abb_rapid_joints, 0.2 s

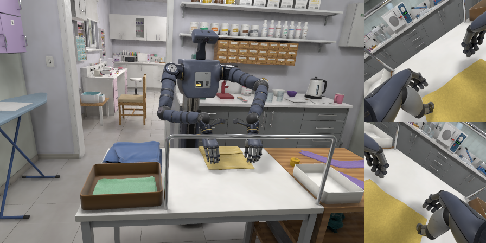R joints 40 18 -41 78 17 -65 45, 665 -122 57, 5 13 -99, 99 -11 3, 42, tips 15 18 124, 21 75 125, 4 75 125, -13 76 122, -28 78 109. L joints 82 17 -115 61 68 -27 54, 698 58 58, 1 -14 -99, -97 25 -4, 42, tips 15 -18 124, 21 -75 125, 4 -75 125, -13 -76 122, -28 -78 110. Torso joints 742. Base. Camera 1665 -623 614, -91 28 -31, 28 96 4
T_ROB_R: MoveAbsJ [40.1,17.7,-41.1,77.6,17.0,-65.3,45.2], vmax, fine, tool0;
T_ROB_R: g_MoveTo 42.2;
T_ROB_R: Set_thumb [15.2,18.2,124.3];
T_ROB_R: Set_index [21.0,75.3,125.3];
T_ROB_R: Set_middle [3.9,75.5,125.3];
T_ROB_R: Set_ring [-12.7,75.8,121.6];
T_ROB_R: Set_little [-27.8,78.1,109.0];
T_ROB_L: MoveAbsJ [81.7,16.8,-115.1,60.6,68.1,-26.7,53.5], vmax, fine, tool0;
T_ROB_L: g_MoveTo 42.1;
T_ROB_L: Set_thumb [15.0,-18.0,124.2];
T_ROB_L: Set_index [21.1,-75.0,125.0];
T_ROB_L: Set_middle [4.3,-75.2,125.5];
T_ROB_L: Set_ring [-12.7,-75.8,121.6];
T_ROB_L: Set_little [-27.6,-78.0,109.5];
Set_torso [742.1];
Set_base [0.0,0.0,0.0];

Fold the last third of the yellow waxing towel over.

T_ROB_R: MoveAbsJ [40.3,17.4,-41.3,76.6,16.7,-64.7,45.0], vmax, fine, tool0;
T_ROB_R: Set_thumb [15.1,18.4,124.3];
T_ROB_R: Set_index [21.2,75.6,125.8];
T_ROB_R: Set_middle [4.0,75.5,125.4];
T_ROB_R: Set_ring [-12.9,76.1,121.5];
T_ROB_R: Set_little [-28.0,77.4,109.2];
T_ROB_L: MoveAbsJ [81.9,15.6,-116.4,58.6,71.4,-25.9,51.3], vmax, fine, tool0;
T_ROB_L: g_MoveTo 42.5;
T_ROB_L: Set_thumb [15.0,-17.6,124.3];
T_ROB_L: Set_index [21.1,-75.8,124.9];
T_ROB_L: Set_middle [4.3,-75.5,125.5];
T_ROB_L: Set_ring [-12.7,-75.9,121.6];
T_ROB_L: Set_little [-27.8,-77.2,109.3];
Set_base [-0.1,0.0,0.0];
